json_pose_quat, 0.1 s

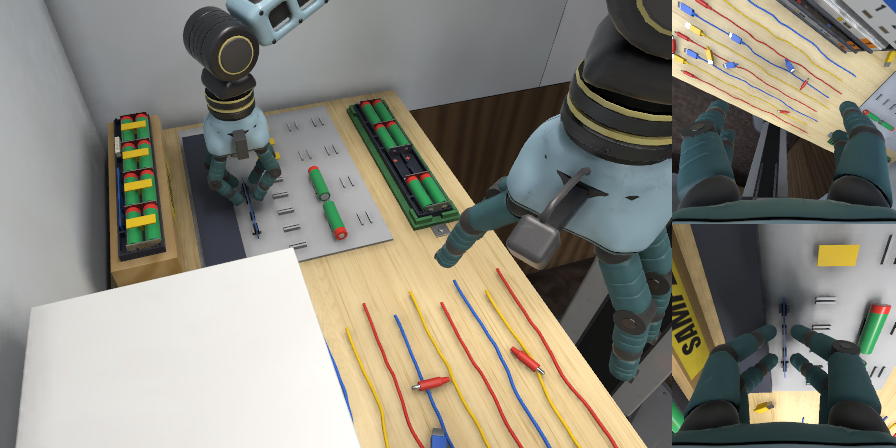R 391 -520 46, 0 0 -100, -87 50 0, 14, tips 19 -15 131, 19 15 131, -19 15 131, -19 -15 131. L 457 -84 268, 0 0 -100, 0 -100 0, 112, tips 19 66 131, 19 -66 131, -19 -66 131, -19 66 131. Base. Camera 716 -43 561, -51 -46 -73, -68 73 0
{"right": {"position": [0.391, -0.520, 0.046], "rotation": [0.001, 0.500, -0.866, -0.001], "gripper": 0.014, "thumb": [0.019, -0.015, 0.131], "index": [0.019, 0.015, 0.131], "middle": [-0.019, 0.015, 0.131], "ring": [-0.019, -0.015, 0.131]}, "left": {"position": [0.457, -0.084, 0.268], "rotation": [0.001, -1.000, 0.000, 0.001], "gripper": 0.112, "thumb": [0.019, 0.066, 0.131], "index": [0.019, -0.066, 0.131], "middle": [-0.019, -0.066, 0.131], "ring": [-0.019, 0.066, 0.131]}, "base": [0.000, 0.000, 0.000]}

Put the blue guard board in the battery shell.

{"right": {"position": [0.391, -0.520, 0.043], "rotation": [0.001, 0.499, -0.866, 0.000], "gripper": 0.013}, "left": {"position": [0.457, -0.084, 0.267]}}
